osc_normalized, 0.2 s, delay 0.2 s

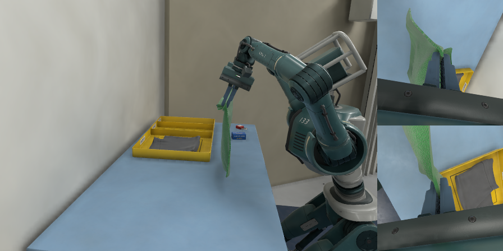R 407 -120 354, 34 20 -92, 94 -7 33, 3. L 414 143 354, 35 0 -94, 94 -1 35, 4. Base. Camera 383 1203 555, 15 -95 -26, -99 -16 2

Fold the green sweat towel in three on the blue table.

[0.000, 0.000, 0.000, 0.000, 0.000, 0.000, 0.97, 0.000, 0.000, 0.000, 0.000, 0.000, 0.000, 0.93, -0.002, 0.112, 0.001]
